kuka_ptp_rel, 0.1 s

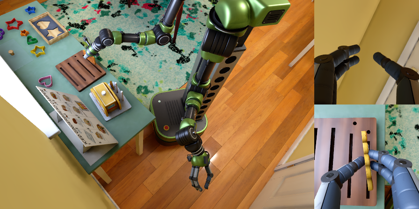R joints -6 9 97 -2 -57 136, 647 -230 870, 33 -45 -83, -79 -61 1, 3, tips 0 -10 145, 12 10 147, -12 10 147. L joints 59 -9 121 -52 -82 -29, 207 695 969, 14 92 -36, -93 0 -36, 24, tips 0 21 145, 12 -20 147, -12 -20 147. Torso joints 616. Base. Camera 493 748 1927, -17 -45 -88, -97 22 7

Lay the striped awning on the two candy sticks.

R: PTP_REL {A1 -1.48, A2 -2.44, A3 1.84, A4 0.28, A5 2.27, A6 -5.32}
R: GRIP(0.0)
L: GRIP(23.4)
